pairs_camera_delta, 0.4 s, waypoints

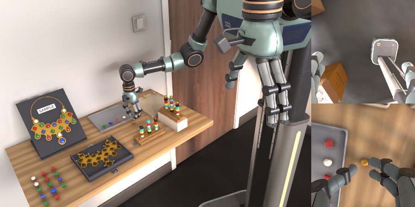R -116 62 1310, 8 87 49, 76 27 -59, 19, tips 0 -19 146, 12 18 146, -12 17 146. L 181 -11 486, 8 87 49, -29 -45 84, 126, tips 0 75 145, 12 -74 147, -12 -74 147. Base. Camera 739, -8 -87 -49

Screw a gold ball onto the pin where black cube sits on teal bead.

R: position x=+1 y=+3 z=-1 rotation rx=+2.4 ry=+25.4 rz=+14.6 grip=+1 thumb thumb_x=+0 thumb_y=+0 thumb_z=-1 index index_x=+0 index_y=+0 index_z=+0 middle middle_x=+0 middle_y=+0 middle_z=+0 | L: position x=+0 y=+0 z=+0 rotation rx=-0.1 ry=+0.0 rz=+0.0 | base forward=+0 left=+0 turn_left=+0.0
